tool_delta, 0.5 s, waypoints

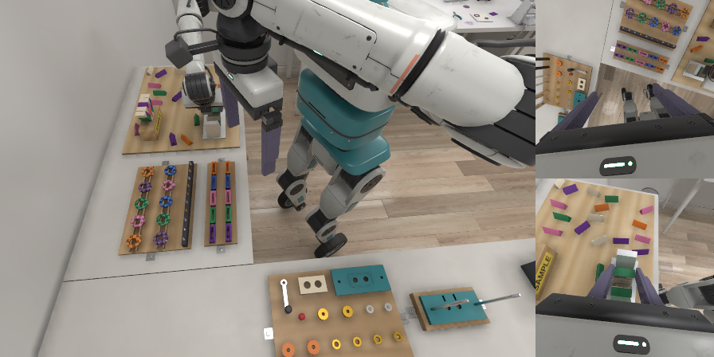R -185 612 714, -6 79 61, 100 0 10, 49. L -27 364 329, 0 100 0, -52 0 86, 128. Base. Camera 1532, 2 83 56, 100 -2 0

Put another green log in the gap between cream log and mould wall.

R489500513500500500496 L500500500 B500500500
